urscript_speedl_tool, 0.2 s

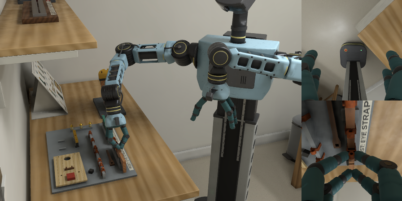R -137 732 1169, 13 94 -32, 95 -2 32, 6, tips 18 -11 130, 19 11 131, -19 6 130, -19 -5 131. L 207 511 978, 0 100 0, -90 0 44, 112, tips 19 66 131, 19 -66 131, -19 -66 131, -19 66 131. Base. Camera 822, 0 41 91, 100 1 0

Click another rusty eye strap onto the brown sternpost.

speedl(in_tool([0.013, -0.003, 0.036, 0.00, 0.00, 0.00]), a=5) # right
rq_move(255) # right
set_thumb([0.000, 0.000, 0.000]) # right
set_index([0.000, 0.000, 0.000]) # right
set_middle([0.000, 0.000, 0.000]) # right
set_ring([0.000, 0.000, 0.000]) # right
speedl(in_tool([0.000, 0.000, 0.000, 0.00, 0.00, 0.00]), a=5) # left
rq_move(0) # left
set_thumb([0.000, 0.000, 0.000]) # left
set_index([0.000, 0.000, 0.000]) # left
set_middle([0.000, 0.000, 0.000]) # left
set_ring([0.000, 0.000, 0.000]) # left
set_base([0.000, 0.000, 0.00])
